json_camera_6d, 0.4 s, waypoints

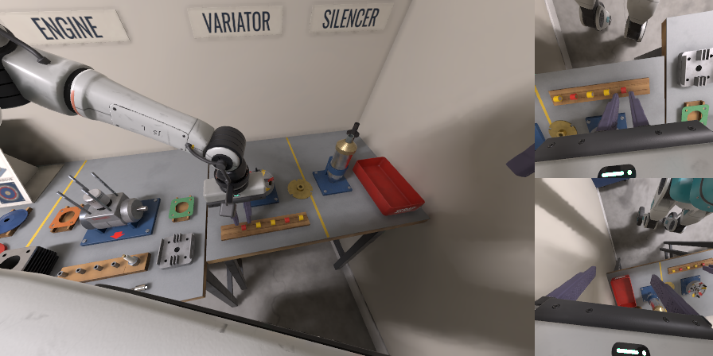R 400 -7 221, 0 65 76, -98 -15 13, 128. L -71 117 507, 0 65 76, -98 15 -12, 23. Base. Head 11 49. Camera 1336, 0 -65 -76
{"right": {"position": [0.400, -0.007, 0.221], "rotation": [-0.198, 0.743, -0.639, -0.980, -0.151, 0.128], "gripper": 0.128}, "left": {"position": [-0.071, 0.117, 0.507], "rotation": [0.194, 0.749, -0.633, -0.981, 0.149, -0.125], "gripper": 0.023}, "base": [0.000, 0.000, 0.000], "head": [0.199, 0.861]}

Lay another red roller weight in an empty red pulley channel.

{"right": {"position": [0.399, -0.007, 0.221], "rotation": [-0.198, 0.744, -0.639, -0.980, -0.150, 0.129], "gripper": 0.128}, "left": {"position": [-0.071, 0.131, 0.523], "rotation": [0.180, 0.749, -0.637, -0.984, 0.137, -0.116], "gripper": 0.023}, "base": [0.000, 0.000, 0.000], "head": [0.197, 0.860]}
